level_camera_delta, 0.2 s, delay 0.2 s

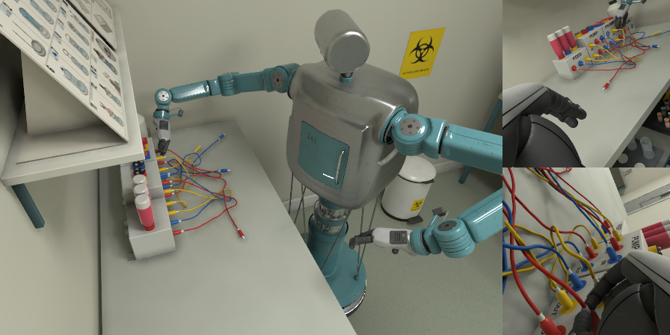R -369 885 1157, -32 93 -19, 33 -8 -94, 0, tips 20 38 104, 19 56 107, 7 45 63. L 336 798 623, -9 92 37, 98 15 -14, 96, tips 15 12 123, 21 -106 124, 4 -106 125. Base. Camera 978, 0 64 77, 100 0 0

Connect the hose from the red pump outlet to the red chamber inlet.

R498497501499501501501t499514492i503485491m500500500 L498500500500500500500 B500500500
